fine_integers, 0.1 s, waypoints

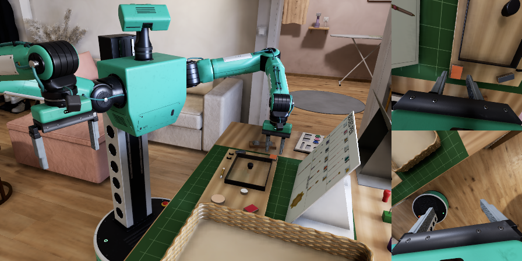R 445 -532 305, 0 0 -100, 0 -100 0, 110. L 552 265 51, -1 0 -100, -94 -35 1, 45. Base. Camera 1054 -788 624, -61 68 -40, 74 67 1
44472,-53190,30461,-31400,-2,30,11000,55227,26472,5071,25756,-17884,-72,4549,0,0,0

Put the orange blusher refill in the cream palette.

44463,-53136,30483,-31407,-1,15,11000,55311,26480,3667,25813,-17899,-103,3790,21,7,-4
